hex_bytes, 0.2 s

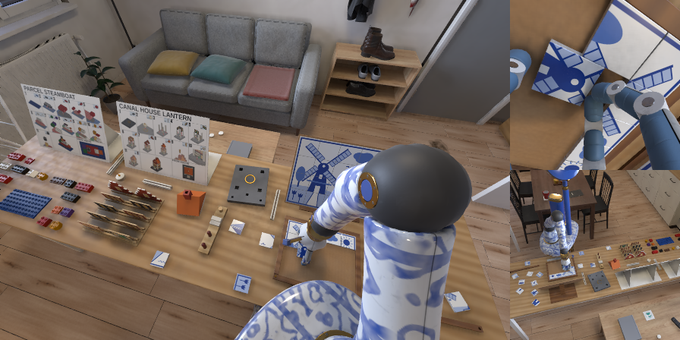R 188 757 232, 3 100 10, 27 -10 96, 39, tips 0 -70 147, 6 2 145, -7 2 146. Base. Head 45 54. Camera 789, 0 81 59, 100 0 0

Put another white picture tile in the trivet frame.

8068347D07BF7FC7FECF18007DA7FF800800800800800800800800800800800
